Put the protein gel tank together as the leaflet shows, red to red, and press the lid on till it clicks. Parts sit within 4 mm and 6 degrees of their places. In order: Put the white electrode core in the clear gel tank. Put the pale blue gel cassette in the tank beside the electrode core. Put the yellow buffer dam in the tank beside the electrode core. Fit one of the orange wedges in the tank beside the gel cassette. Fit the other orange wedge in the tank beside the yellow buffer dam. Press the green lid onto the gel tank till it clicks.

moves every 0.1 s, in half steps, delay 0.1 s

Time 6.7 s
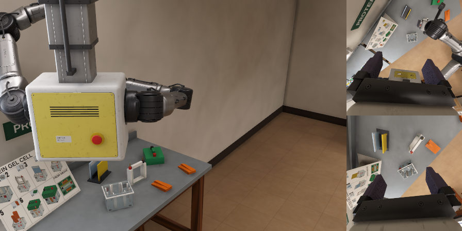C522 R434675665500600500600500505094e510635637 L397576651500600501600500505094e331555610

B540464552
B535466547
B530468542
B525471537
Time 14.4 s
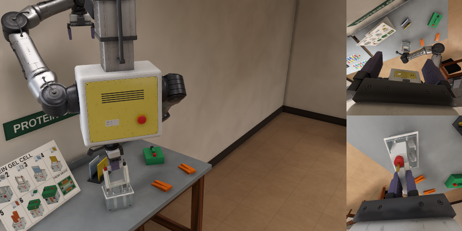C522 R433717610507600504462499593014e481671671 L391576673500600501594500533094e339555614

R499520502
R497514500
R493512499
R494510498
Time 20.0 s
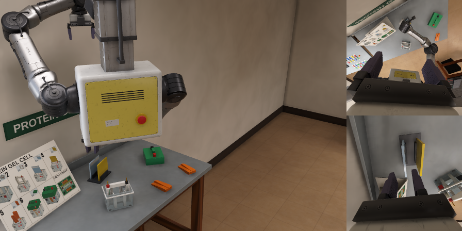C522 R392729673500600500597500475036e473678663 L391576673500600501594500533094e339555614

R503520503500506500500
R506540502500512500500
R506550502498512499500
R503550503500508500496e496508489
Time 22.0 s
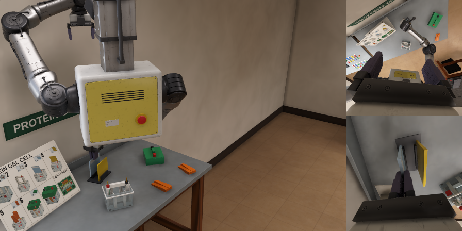C522 R393736673500600500595500468005e473679661 L391576673500600501594500533094e339555614

R503422484498474499500e511476530
R504424474500456497500e506470532
R506438466500446497500e505474525
R506452460498438496500
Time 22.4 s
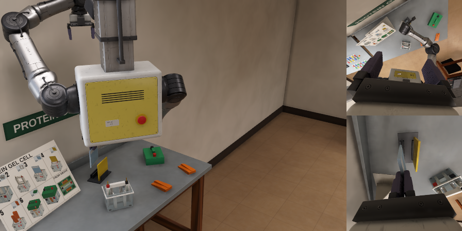C522 R394721670501600500599499486005e475675666 L391576673500600501594500533094e339555614

R507462458498434496500
R508468457497434497500
R515474455497434497500
R521478452498434496500
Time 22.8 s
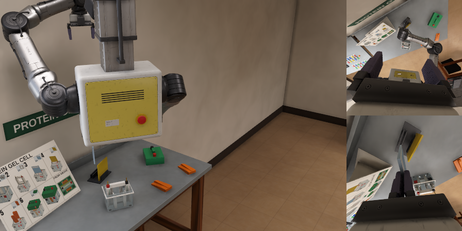C522 R396712660503600500592497540005e475670670 L391576673500600501594500533094e339555614

R527480447497432497500e508482518
R534482442497432497500e511482518
R544486440495434496500
R551492435495434496500
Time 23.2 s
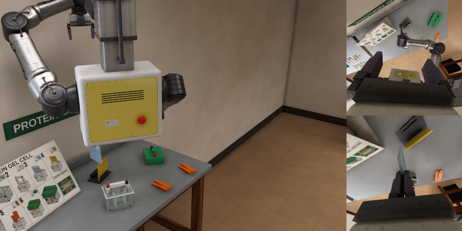C522 R402707648505600500560497580005e478667674 L391576673500600501594500533094e339555614

R556494432495434496500
R562496429495434496500e514490512
R566498427495434496500e506470521
R569500427495434496500e500470518
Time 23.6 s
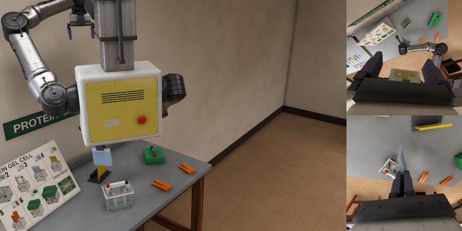C522 R413706635507600500519498598005e481666675 L391576673500600501594500533094e339555614

R565500432494438495500e498486509
R557504438493446496500
R541510456494462498500
R524516476498478499500
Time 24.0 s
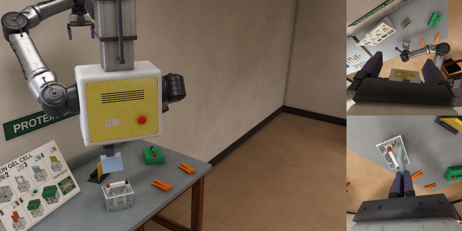C522 R427706620509600500473502596005e480662678 L391576673500600501594500533094e339555615

R509512489
hold
R497500500498500499500
R499500502
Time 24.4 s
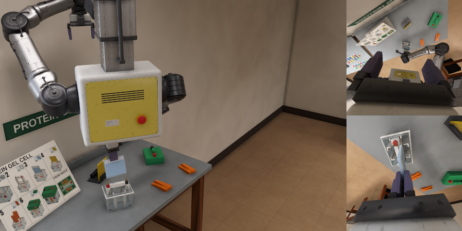C522 R431709616510600501463503593005e481663677 L391576673500600501594500533094e339555614

R500500500
R500502500
R498516499502500501500
R498530499504500501500
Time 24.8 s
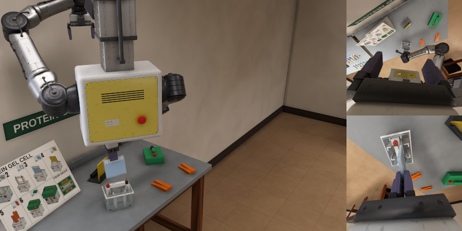C522 R430709616510599500463504593005e481663677 L391576673500600501594500533094e339555614

R501534498
R501532498
R500530500
R500526500
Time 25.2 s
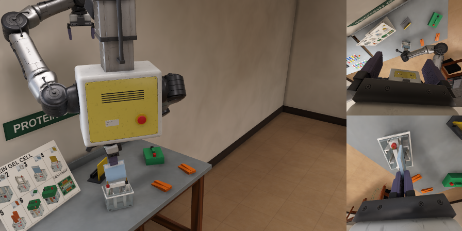C522 R430716616510599502463502593005e481666675 L391576673500600501594500533094e339555614

R500522500
R501520498
R497516497
R494512498
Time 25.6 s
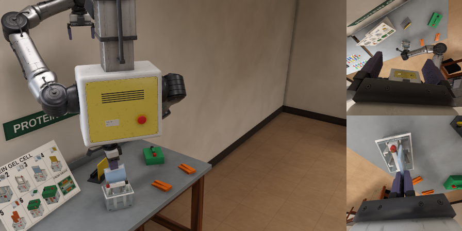C522 R430722616510599502463502593005e482669674 L391576673500600501594500533094e339555614

R494510498
R494510498
R498510499497500503500
R503510500496500507500
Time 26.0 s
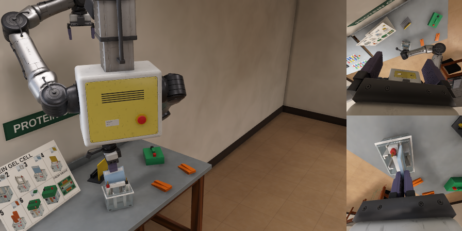C522 R429724615510599502463502593005e482670673 L391576673500600501594500533094e339555615

R506516502495500512500
R509522502495500512500
R509532502496502510500
R506540502498502506500
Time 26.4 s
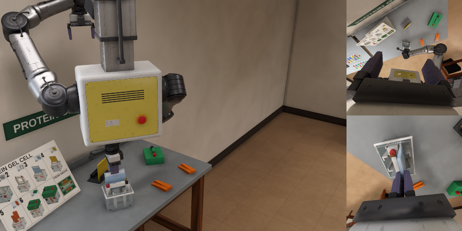C522 R431728616503600499463502593005e489671673 L391576673500600501594500533094e339555614

R503548500
R501552498
R500546500
R500534500e498508493
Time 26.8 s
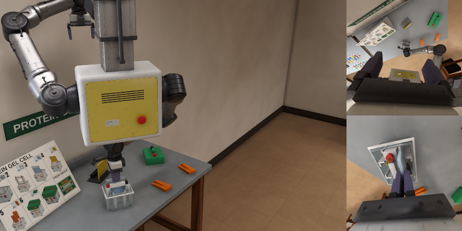C522 R432738616501600498464502593005e491675670 L391576673500600501594500533094e339555614

R500522500
R500514500
hold
hold
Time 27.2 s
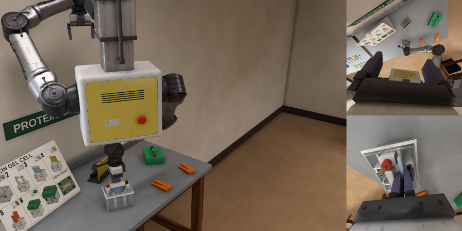C522 R432743616501600498464502593005e490676669 L391576673500600501594500533094e339555614

hold
R500502500500500500510
R500502500500500500507
hold
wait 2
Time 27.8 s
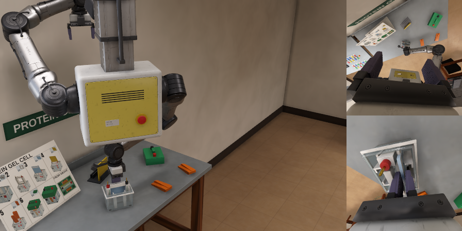C522 R432743616501600498464502593014e491676669 L391576673500600501594500533094e339555614

hold
R501490498
R500468500
R499446504500502500500
